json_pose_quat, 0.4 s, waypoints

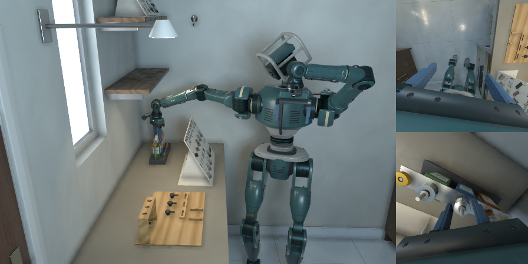R -24 -783 940, 0 0 -100, -56 -83 0, 43. L 411 68 1261, 0 0 -100, 0 -100 0, 110. Base. Camera 1791 144 1683, -89 -32 -34, -33 94 -1
{"right": {"position": [-0.024, -0.783, 0.940], "rotation": [0.002, 0.957, -0.290, 0.001], "gripper": 0.043}, "left": {"position": [0.411, 0.068, 1.261], "rotation": [0.000, 1.000, 0.001, 0.000], "gripper": 0.110}, "base": [0.000, 0.000, 0.000]}

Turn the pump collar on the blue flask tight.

{"right": {"position": [-0.024, -0.783, 0.939], "rotation": [0.002, 0.973, -0.230, 0.000], "gripper": 0.028}}
